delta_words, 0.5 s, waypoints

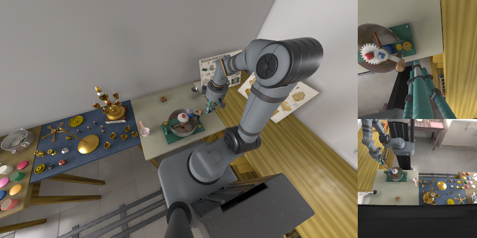R 184 591 433, 0 100 1, 61 -1 79, 21. Base. Head -22 58. Camera 823, 0 85 53, 100 0 0

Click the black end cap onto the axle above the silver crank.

R left 87 up 39 away 23 tipnear 1 close 9 B500500500 E501499
